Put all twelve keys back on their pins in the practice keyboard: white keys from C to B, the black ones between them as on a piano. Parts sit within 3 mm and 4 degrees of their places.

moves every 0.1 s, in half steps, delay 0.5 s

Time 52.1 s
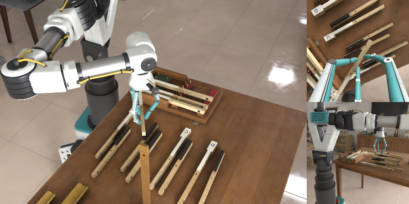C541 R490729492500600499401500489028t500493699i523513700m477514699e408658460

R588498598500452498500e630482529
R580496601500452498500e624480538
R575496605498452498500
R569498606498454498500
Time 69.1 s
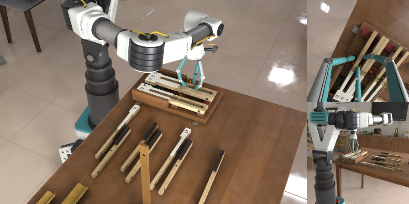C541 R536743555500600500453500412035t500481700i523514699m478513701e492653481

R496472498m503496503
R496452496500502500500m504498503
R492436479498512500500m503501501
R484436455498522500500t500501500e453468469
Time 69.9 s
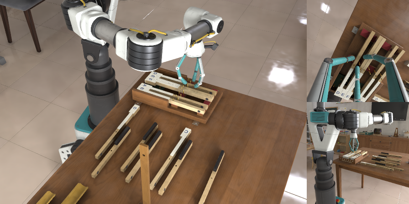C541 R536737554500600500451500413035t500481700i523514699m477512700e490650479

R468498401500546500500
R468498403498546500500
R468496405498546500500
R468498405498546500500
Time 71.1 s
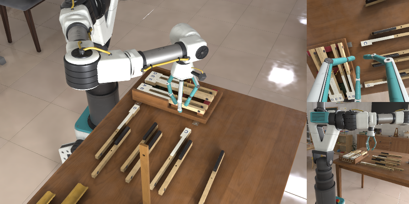C541 R521731505500600500404500473034t500482700i523514699m478513699e445651459

R468498403498546500500
R468500403498548500500
R468506403500548500500
R469516407498546500500
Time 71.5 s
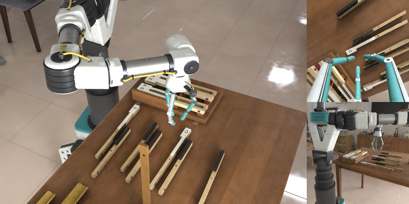C541 R517731490500600501400500497034t500482700i523514699m477513699e435652458

R472536418498538500500
R478554436498530500500
R486560461498520500500
R492552481
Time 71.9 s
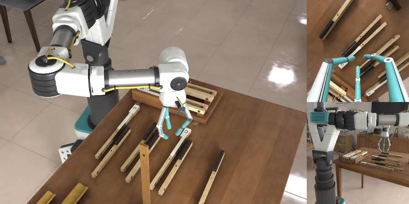C541 R511732470500600501404500529034t500482700i523514699m477513699e423655458

R498532496
R500514502500500500500
R498502504
hold
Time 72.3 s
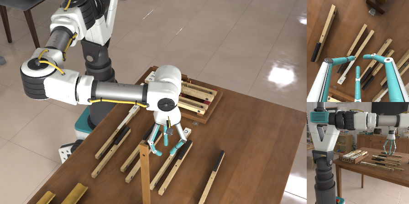C541 R507740457500600500412500547034t500482700i523514699m477513699e418658458

hold
R498506502
R496514502498498498500
R496524502
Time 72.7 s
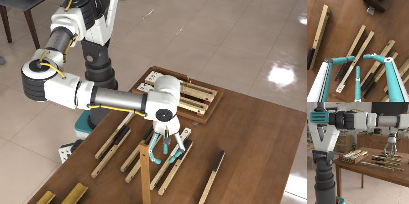C541 R507745456499600500413499549034t500482700i523514699m477513699e419658458

R498526502
R498524502
R500522502e508494497
R498516502e506494499
R500508502e504496500
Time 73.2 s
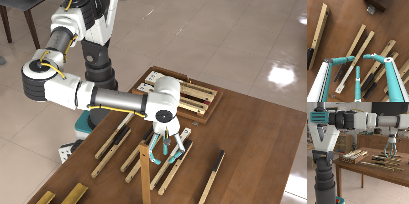C541 R507747456500600500412500548034t500482700i523514699m477513699e418659458

R498504502e502502500
R498500502
hold
hold
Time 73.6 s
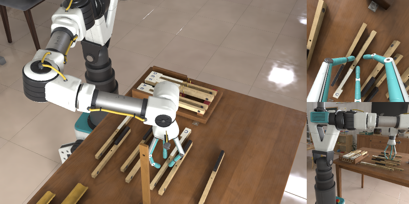C541 R506751456500600500412500548034t500482700i523514699m477513699e419658458

hold
Rt500511500
hold
hold
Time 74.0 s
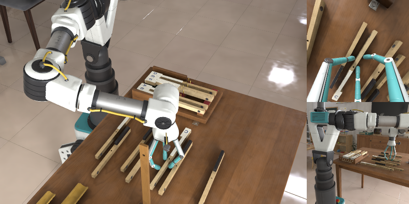C541 R507752456500600500412500548034t500482700i523514699m477513699e419659458

Rt500506499i500499500m499500500
Rt500508498i500498500
Rt500509497i501497500m499499500
Rt500509496i501495500m499497500
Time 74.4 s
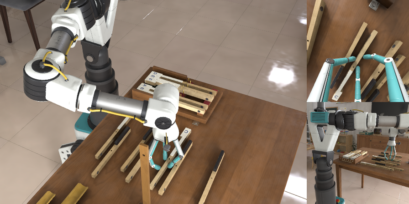C541 R507752456500600500412500548029t500490700i523514699m477513699e419659458

Ri501493500m499495501
Ri500491499m499494500
hold
hold
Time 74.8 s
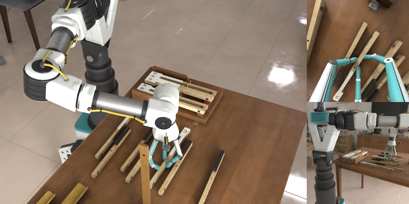C541 R507752456500600500412500548028t500494700i523515700m477515699e419659458

R498474502
R498448504
R503418514500496500500
R507404527500490500500
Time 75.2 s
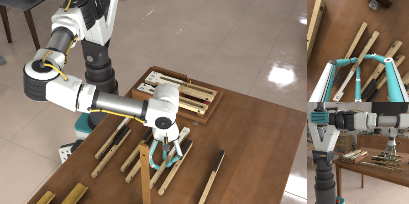C541 R507752456500600500412500548028t500493699i523514700m477514700e419659458

R517406555500478500500
R524420582500466502500
R530444602500458502500
R533466607498454502500
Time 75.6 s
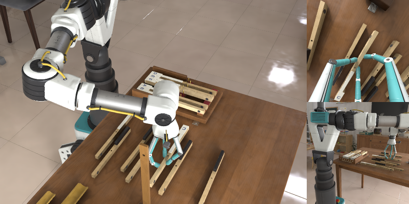C541 R506746457500600500412500548028t500493699i524513700m477514700e418658458

R533484609500454500500
R533492611500454500500e562484500
R533498611500454500500e566484501
R533496613500454500500e575484505
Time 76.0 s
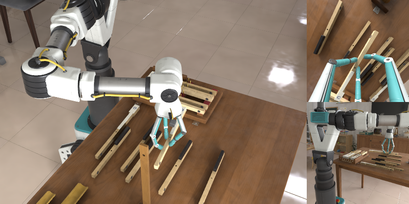C541 R510732468500600499405500532028t500493699i524513700m477514700e422655458

R533498611500454500500e575484507
R535496611500454500500
R533498611500454500500
R533498611500454502500
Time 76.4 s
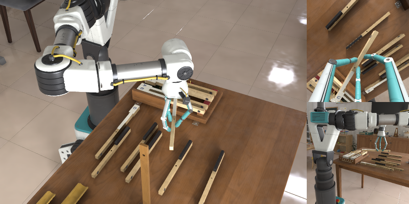C541 R515730485500600499400500508028t500493699i524513700m477514700e429654457

R533498611500454502500
R535496611500454500500
R533496611500454500500e594486535
R533498611500454500500
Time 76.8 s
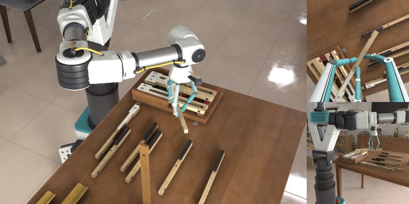C541 R522730506500600498403500477028t500493699i524513700m477514700e448649459

R533498611500454500500
R533498611500454500500
R533496609500454500500
R533498607500454502500e586496558
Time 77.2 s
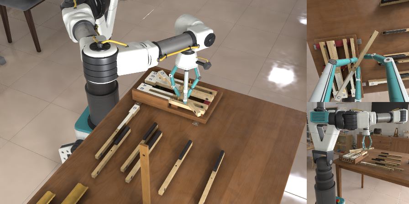C541 R528730525500600498413499451028t500493699i524513700m477514700e465648465

R530500600500458502500
R527506588500464500500
R519516566502474500500
R510526543502482500500
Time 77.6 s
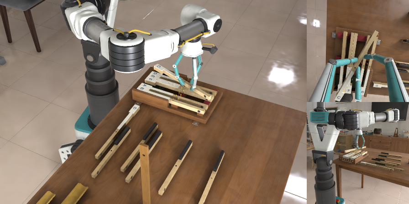C541 R534730544500600497430498429028t500493699i524513700m477514700e483646475

R504522522
R501512508500496498500
hold
hold
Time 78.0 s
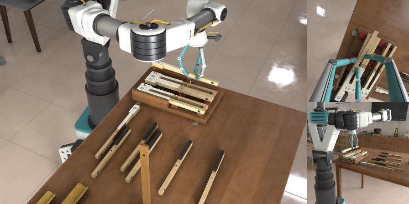C541 R538731558500600497446497416028t500493699i524513700m477514700e494645483

R498498502
hold
R498502502498500500500
R500504502496500502500
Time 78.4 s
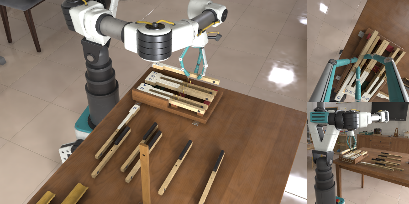C541 R539735562500600497451498413028t500493699i524513700m477514700e498648487

R500508502
R500508502
R498510502
R498510502
R498512502
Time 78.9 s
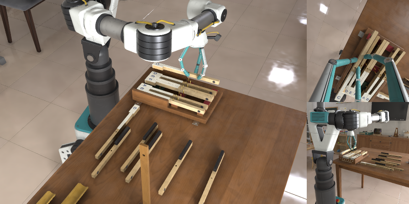C541 R539735562500600497451497413028t500493699i524513700m477514700e498648487

R498512502
R498514502
R498514502
R500516502
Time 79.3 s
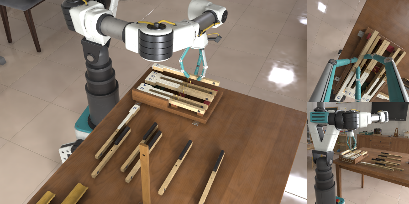C541 R539737562499600496451496413028t500493699i524513700m477514700e499648488

R500516502
R500516502502500502500
R498514502
hold
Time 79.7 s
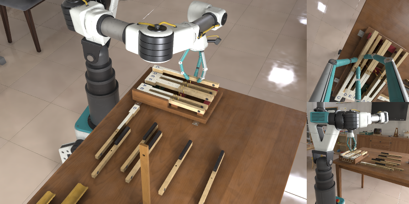C541 R539739562499600496451496413028t500493699i524513700m477514700e499650488

hold
hold
Rt500489500i499500500m500498500
R500498502t500492498m500498499
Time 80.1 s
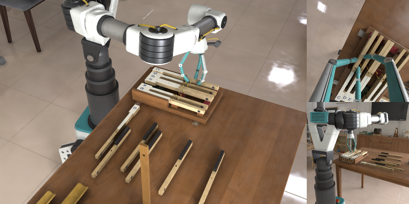C541 R539743562499600496451496413028t500493699i524513700m477514700e499652488

Rt500493497i498501500m500497499
Rt500493500i499501500m500497499
Rt500496502
Rt500499502i501500500m500496499
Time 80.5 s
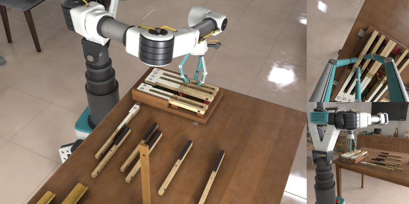C541 R539743562498600497451496413028t500493699i524513700m477514700e499652487

Rm501496499
hold
R498498504m501496500
hold
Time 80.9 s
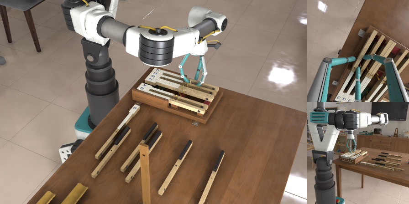C541 R539744561498600497451496413036t500481698i522514700m477514699e499653487

Rm501496501
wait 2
Rm501496499
Rm500496498
R498496500m500496497
R498492498
R496472498m499496498
R496452496m499497500e489472493
R490436481500508500500m499499502
R484436459500518500500t500501500m500503502
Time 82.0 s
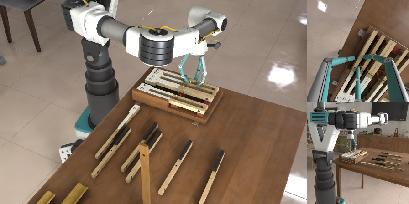C541 R539744562498600497452496413035t500481699i523514700m477513699e499653488

R471452435500532500500m501503501
R464474419500540500500
R455490412500544498500
R451496410500544498500
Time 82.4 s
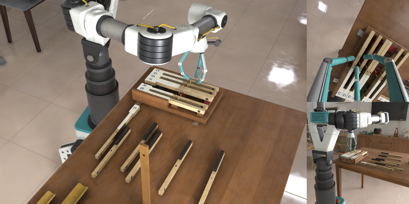C541 R539739561499600497451496413035t500481699i523514700m476510698e499651487

R447498413500546498500e402506441
R443498413500546500500e398502448
R440498418498546500500
R436498418498544500500
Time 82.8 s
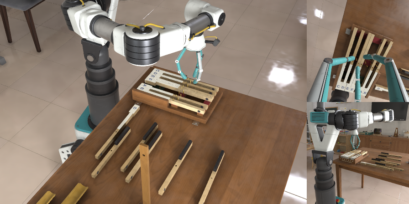C541 R533731547499600498433497425035t500482699i523514700m477513699e485646476

R430498421500544500500
R426498421500544500500
R422498423500546500500
R418498426500546500500
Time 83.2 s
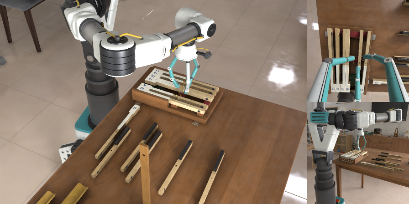C541 R524731532499600498416498446035t500482699i523514700m477513699e468647466

R414498428500546500500
R411496428500544500500
R407496431500544500500
R403498433500546500500
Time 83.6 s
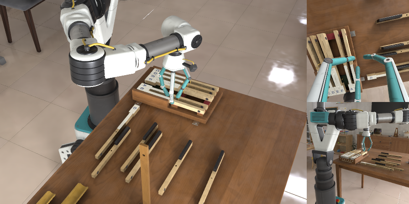C541 R512731517499600499404499471035t500482699i523514700m477513699e447650459

R397498436498546500500
R395498438498546500500
R392502440500544502500e349544555
R392508442500542502500e354546565
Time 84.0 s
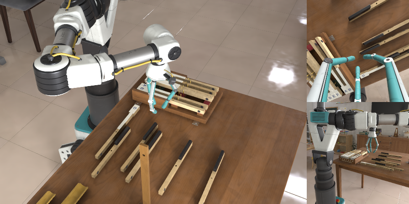C541 R497731504500600500400500498035t500482699i523514700m477513699e422655458

R403524451500536502500
R422538464500530500500e401532558
R452546479500518500500e439520538
R477546490498510500500e468510521
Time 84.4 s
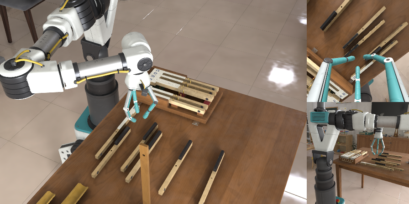C541 R482731494500600500402500522035t500482699i523514700m477513699e402660461

R492532499e491504507
hold
R500502502500500500500
hold
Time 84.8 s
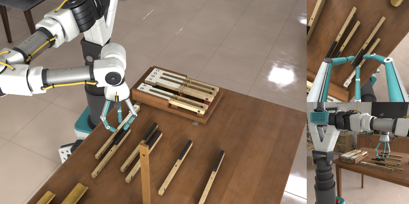C541 R465737485500600501410500543035t500482699i523514700m477513699e377668473

hold
R500506504
R500516504
R500524504
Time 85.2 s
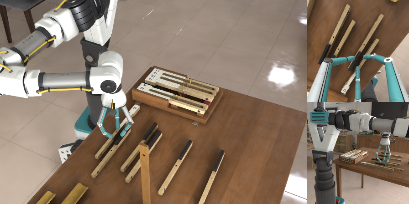C541 R464742484500600500410500545035t500482699i523514700m477513699e376668474

R500528502
R500526502
R498522502
R498516502
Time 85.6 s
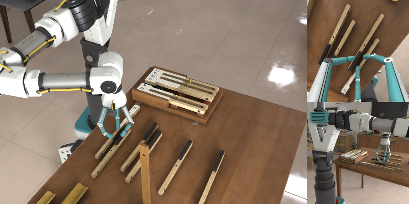C541 R464743484500600500410500544035t500482699i523514700m477513699e376668474

R498510504
hold
hold
R500498502
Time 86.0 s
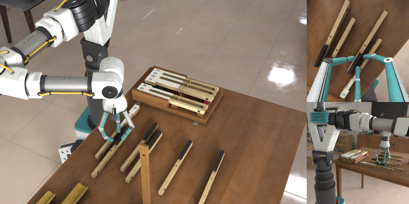C541 R464747484500600500410499545035t500482699i523514700m477513699e376667474

hold
hold
Rt500512500i496497500m504498500
hold
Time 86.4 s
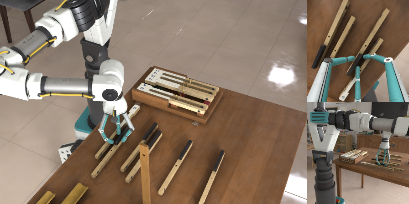C541 R464749484500600500410500544035t500482699i523514700m477513699e377667473

Rt500510499i497498500
Rt500509498m502498500
Rt500512497i498498500m504497500
Rt500514496i497496499m505495499
Rt500515495i496494498m506492498
Rt500514494i496490497m506488497
Ri495487496m506485496
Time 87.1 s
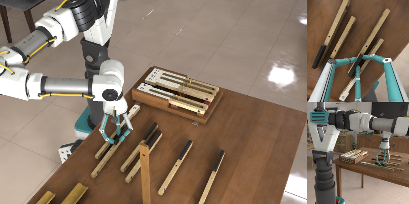C541 R464749484500600500410500544024t500492700i520512700m479513700e377667473

hold
hold
hold
R498474502
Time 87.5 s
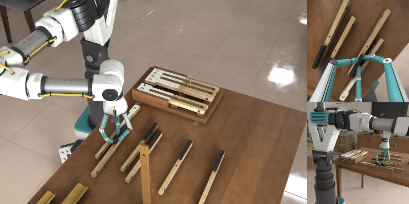C541 R464749484500600500410500544022t500496699i520514700m480515700e377667473

R500448504498498500500e494508503
R511418509498492500500e507504493
R526404516498484500500e526500481
R545412528498472500500
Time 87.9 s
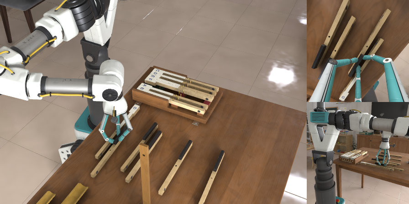C541 R464749484500600500410500544022t500495699i520512699m481513700e377667473

R560430536498462500500
R567454546498454500500
R567470548498452500500
R565484552498452500500
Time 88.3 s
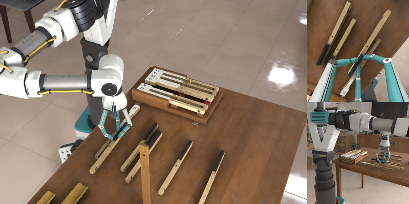C541 R465740485500600500409500542022t500494699i519512699m480512700e378667472

R563492552496454500500
R560496556496454500500
R556496557498452500500
R552496561498452500500
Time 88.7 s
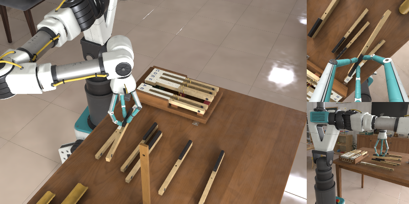C541 R475729491500600499402501521022t500494699i519512699m480512700e393662465

R550498561498452500500
R549498564496452500500
R547498566498452500500e592472497
R543496568498452500500e591474501
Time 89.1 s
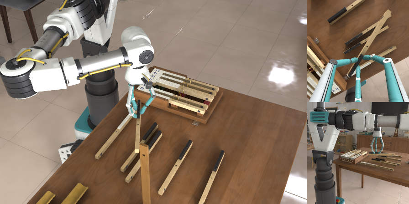C541 R486728499500600497400500493022t500494699i519512699m480512700e411657459

R539496568498454500500
R537498571496454500500
R533498573498454500500
R532498577498452502500
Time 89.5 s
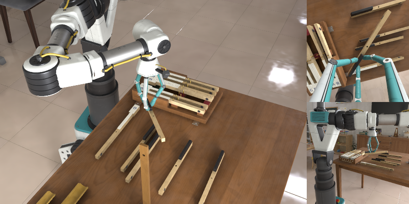C541 R495728510501600495407499464022t500494699i519512699m480512700e429652457

R528498578498454502500
R523500574498456502500e587486528
R519506566498462500500e575490529
R511518549498472500500e555496523
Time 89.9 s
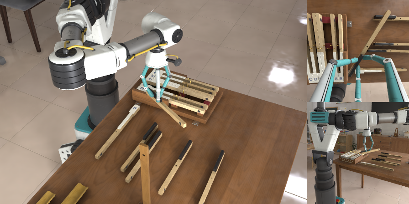C541 R502728521502600494421497439022t500494699i519512699m480512700e446648459

R507526533498480500500
R502522518
hold
hold
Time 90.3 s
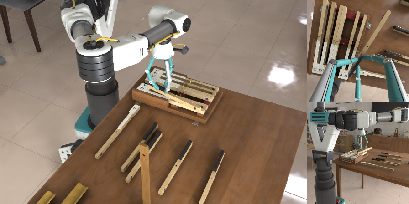C541 R507728534502600493440495420022t500494699i519512699m480512700e463645464

hold
hold
R500500500504494500500
R500502498508490499500
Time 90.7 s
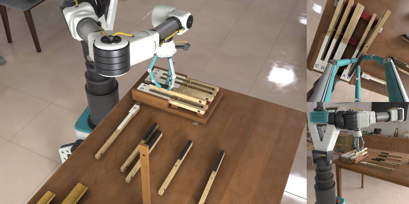C541 R508732539502600492450494414022t500494699i519512699m480512700e469646467

R498506498
R498508500504496500500
R498510502
R500510502
R498510502
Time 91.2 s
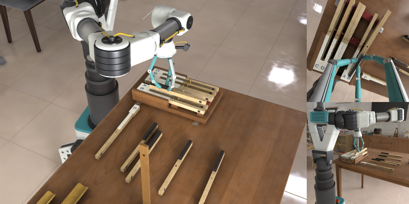C541 R508733540502600493451495413022t500494699i519512699m480512700e467647466

R498512502
R498514504
R498514502
R500514502500500502500
